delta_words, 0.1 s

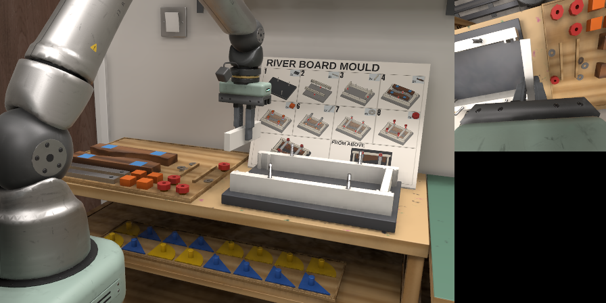R 42 248 1043, 0 100 0, -87 0 49, 14. Base. Camera 375, 0 27 96, 100 -2 0

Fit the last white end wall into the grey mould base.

R right 22 down 11 near 17 ccw 6 close 14 B500500500
